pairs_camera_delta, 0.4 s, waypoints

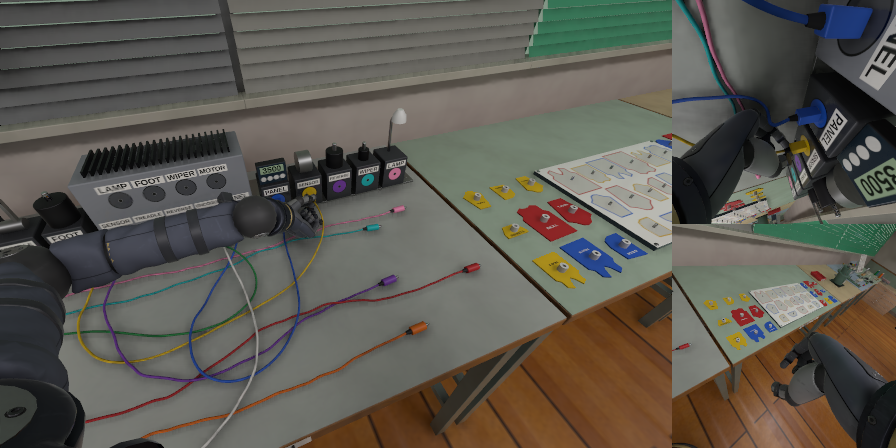R 488 54 245, -20 60 77, 64 -51 57, 13, tips 15 27 125, 15 67 126, 7 43 74, -10 40 66, -22 39 60. L -57 -53 720, 49 -59 65, 0 -74 -67, 0, tips 14 -38 123, 16 -58 125, 6 -44 69, -10 -41 60, -22 -41 54. Base. Head 20 43. Camera 1295, 0 -74 -68

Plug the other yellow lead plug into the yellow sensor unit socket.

R: position x=+0 y=+1 z=-1 grip=-1 thumb thumb_x=+0 thumb_y=+1 thumb_z=-1 index index_x=+0 index_y=-1 index_z=+0 middle middle_x=+0 middle_y=+0 middle_z=+0 ring ring_x=+0 ring_y=+0 ring_z=+0 little little_x=+0 little_y=+0 little_z=+0 | L: position x=-1 y=-3 z=+1 rotation rx=+0.3 ry=-0.3 rz=-0.2 grip=+6 thumb thumb_x=+1 thumb_y=+6 thumb_z=+1 index index_x=+0 index_y=-4 index_z=+0 middle middle_x=+0 middle_y=+0 middle_z=+6 ring ring_x=+0 ring_y=+0 ring_z=+6 little little_x=+0 little_y=+1 little_z=+3
